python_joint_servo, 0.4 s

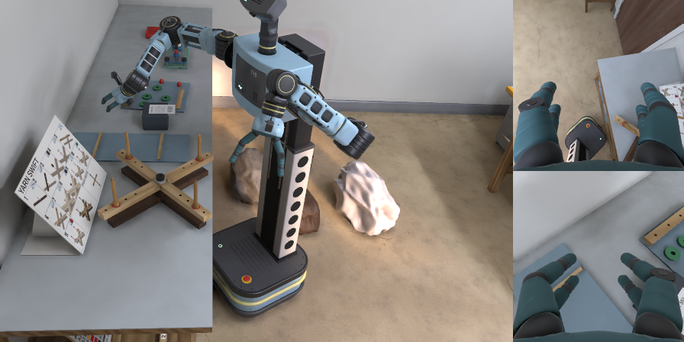R joints 89 71 -109 110 -139 90 28, 476 -467 153, 24 -66 -71, -94 -34 -1, 60, tips 19 -38 131, 19 38 131, -19 38 131, -19 -38 131. L joints 135 91 -94 114 -97 110 -23, 402 470 436, 42 24 -88, 73 -67 16, 112, tips 19 66 131, 19 -66 131, -19 -66 131, -19 66 131. Torso joints 756. Base. Camera 1009 1275 1196, -48 -63 -61, -83 55 7
right.servo_j([1.547, 1.240, -1.902, 1.924, -2.427, 1.574, 0.489])
right.gripper.move(0.060)
right.move_thumb(0.019, -0.038, 0.131)
right.move_index(0.019, 0.038, 0.131)
right.move_middle(-0.019, 0.038, 0.131)
right.move_ring(-0.019, -0.038, 0.131)
left.servo_j([2.357, 1.588, -1.642, 1.994, -1.698, 1.911, -0.405])
left.gripper.move(0.112)
left.move_thumb(0.019, 0.066, 0.131)
left.move_index(0.019, -0.066, 0.131)
left.move_middle(-0.019, -0.066, 0.131)
left.move_ring(-0.019, 0.066, 0.131)
torso.move(0.756)
base.move(0.000, 0.000, 0.000)

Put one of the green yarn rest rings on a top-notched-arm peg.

right.servo_j([1.489, 1.474, -1.912, 1.938, -2.431, 1.581, 0.585])
right.gripper.move(0.059)
right.move_middle(-0.019, 0.037, 0.131)
left.servo_j([2.357, 1.587, -1.642, 1.993, -1.699, 1.911, -0.405])
